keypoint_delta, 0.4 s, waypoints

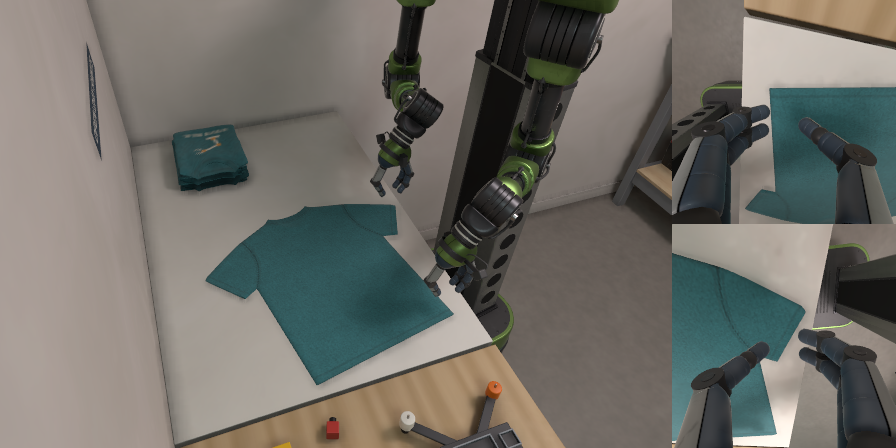R 165 896 1082, 0 100 0, 87 0 50, 32, tips 0 -25 145, 12 24 146, -12 24 146. L 266 896 746, 0 100 0, -91 0 -42, 32, tips 0 25 145, 12 -24 146, -12 -24 146. Base. Camera 1791, 2 69 72, 100 -2 0

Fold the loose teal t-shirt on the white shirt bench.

R495552504497499497504499502t500501500i500500500m500500500 L496552500496499498504499502t500500500i500500500m500500500 B500500500
